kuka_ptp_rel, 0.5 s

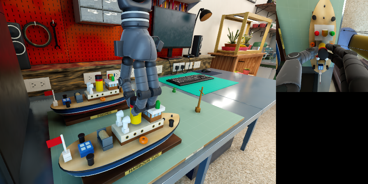R joints 117 27 -116 126 -66 14 0, 581 -70 1019, -3 -1 -100, -99 -11 4, 19, tips 0 -21 177, 15 20 178, -15 21 178. Torso joints 717. Camera 300 76 1174, 82 -44 -36, -47 -88 3

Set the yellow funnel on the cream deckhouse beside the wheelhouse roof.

PTP_REL {A1 -0.92, A2 -0.16, A3 -0.35, A4 -0.23, A5 0.19, A6 -0.99, A7 -0.15}
GRIP(4.0)
